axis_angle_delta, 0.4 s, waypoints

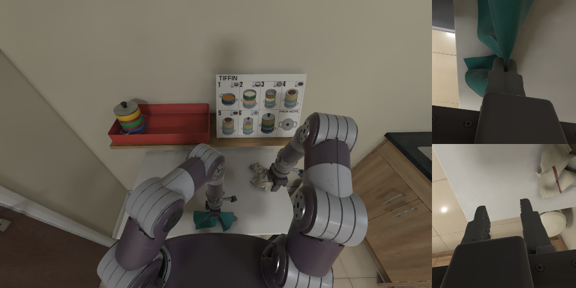R 397 -279 234, 0 -1 -100, 100 0 0, 40. L 315 3 92, -1 1 -100, 100 0 -1, 3. Base. Head 0 48. Camera 22 -2 952, 67 0 -74, 0 -100 0

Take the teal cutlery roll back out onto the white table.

right position: 0.0 0.0 0.0; rotation: 0.06 1.00 0.00 0.1
left position: 3.0 0.0 -3.0; rotation: -0.60 -0.79 0.07 0.2; gripper: 0.0
base: 0.0 0.0 0.0
